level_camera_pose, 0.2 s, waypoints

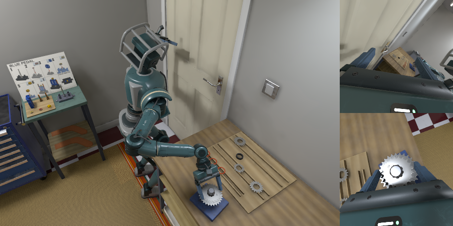R 186 961 530, 26 80 -54, -90 1 -43, 92. L 5 654 1525, 79 7 -61, -53 -42 -74, 110. Base. Camera 1063, -1 66 75, 100 1 0
R547740383526580446410501457092 L501663631579507439447458426110 B500500500

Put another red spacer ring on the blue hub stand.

R547739383527580446410501457100
